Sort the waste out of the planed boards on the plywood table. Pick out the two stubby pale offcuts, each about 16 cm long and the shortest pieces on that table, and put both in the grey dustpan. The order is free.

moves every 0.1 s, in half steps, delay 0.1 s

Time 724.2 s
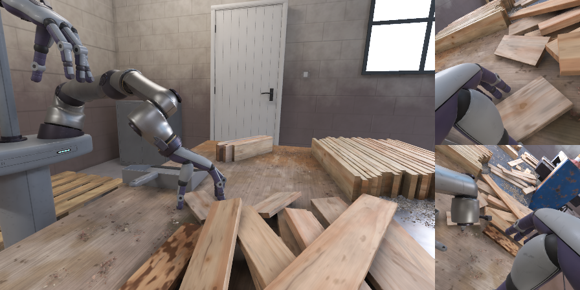C512 R418491377499600500596501473106t516488636i528615637m505616638r482616634 L489569397509599487407503464098t516506637i528391638m506391638r483391634

L500500500
hold
hold
hold
hold
hold
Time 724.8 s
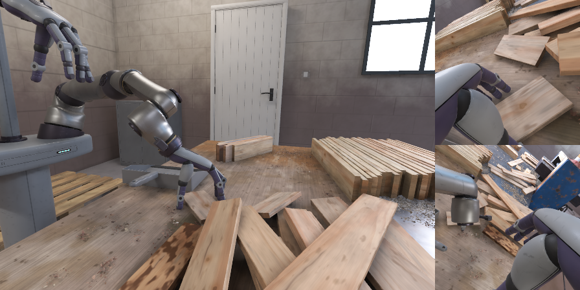C512 R418491377499600500596501473106t516488636i528615637m505616638r482616634 L489569397509599487407503464098t516506637i528391638m505391638r483391634

Lt500497500i500503500m500504500r500504500
Lt500491500i499509500m500510500r501510500
Lt500489500i499510500m500512500r501512500
Lt500490500i499509500m500512500r501512500
Lt500490500i499509500m500512500r501512500
Lt500490500i499509500m500511500r501511500
Lt500501500i499509500m500500499r500505500
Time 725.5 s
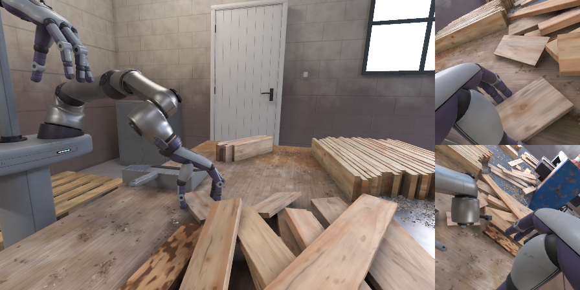C512 R418491377499600500596501473106t516488636i528615637m505616638r482616634 L489568397508599487407503464073t517496637i526405639m505408638r485409634

Lt500493500i500499499m500501499r500500499
Lt500482500i500503500m500503499r500498500
Lt501472499i500508500m500507499r500499500
Lt501475499i499510500r500503500
Lt501475498i499513499m500510498
Lm500511498
Lr500504500
hold
L497494501
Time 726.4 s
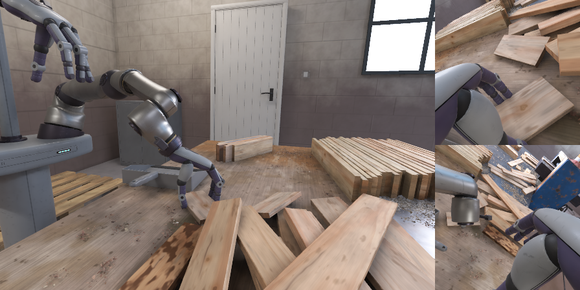C512 R418491377499600500596501473106t516488636i528615637m506616638r482616634 L489568397508599486407503464070t517494637i526406638m505409638r485410634

L491476503501502498500
L484456509
L481444518500502500500
L477440528
L474438538500504500500
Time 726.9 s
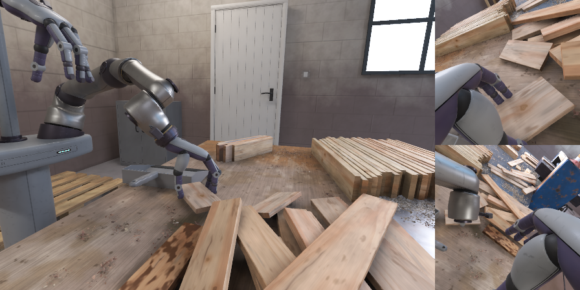C512 R418491377499600500596501473106t516488636i528615637m506616638r482616634 L485559400509599487406504466070t517494637i526406638m506409638r485410634

L474444550500508500500
L476456565501514498500
L474470582503520499500
L470484595503524499500
L468496601503526499500
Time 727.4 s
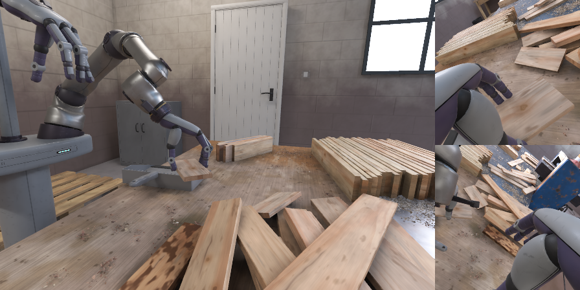C512 R418491377499600500596501473106t516488636i528615637m506616638r482616634 L479547417509599486403505478070t517494637i526406638m505409638r485410634

L466500605503528499500
L466502605503530499500
L464504604503528499500
L466514598504524501500
L473530583505522503500
